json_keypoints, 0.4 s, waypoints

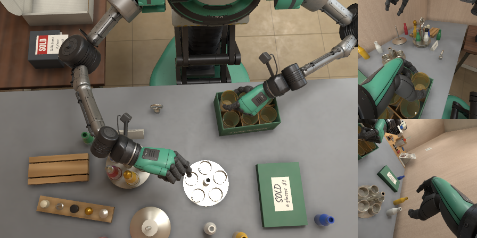R 644 -149 252, 47 41 -78, -4 90 44, 36, tips 15 12 125, 15 81 126, 6 43 74, -10 40 66, -22 39 59. L 384 41 124, -34 -43 -84, -77 64 -1, 33, tips 15 -14 124, 15 -78 125, 6 -45 63, -10 -43 56, -22 -42 51. Base. Camera 758 -156 1182, -28 2 -96, 4 100 1
{"right": {"points": [587.3, -198.1, 346.0, 644.9, -174.4, 239.7, 642.6, -124.6, 264.2], "thumb": [15.0, 11.7, 124.8], "index": [15.1, 81.1, 125.7], "middle": [6.1, 43.4, 73.8], "ring": [-9.8, 39.8, 66.0], "little": [-21.6, 39.3, 59.2]}, "left": {"points": [425.6, 92.4, 224.6, 364.0, 58.0, 124.0, 404.6, 24.3, 124.5], "thumb": [14.7, -13.5, 124.4], "index": [14.6, -77.9, 125.4], "middle": [6.1, -44.5, 62.7], "ring": [-9.8, -42.9, 55.7], "little": [-21.7, -41.6, 50.5]}, "base": [0.0, 0.0, 0.000]}

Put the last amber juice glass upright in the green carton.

{"right": {"points": [587.2, -198.3, 345.9, 644.8, -174.7, 239.6, 642.6, -124.5, 264.2], "thumb": [15.1, 11.8, 124.8], "index": [15.2, 81.3, 125.7], "middle": [6.1, 44.0, 73.2], "ring": [-9.9, 39.8, 66.0], "little": [-21.4, 39.4, 59.3]}, "left": {"points": [426.2, 93.0, 196.2, 370.6, 53.8, 95.5, 399.5, 29.9, 95.9], "thumb": [15.2, -26.0, 122.4], "index": [15.9, -65.9, 123.7], "middle": [6.1, -44.5, 62.6], "ring": [-10.0, -43.2, 55.6], "little": [-21.0, -40.8, 51.2]}}
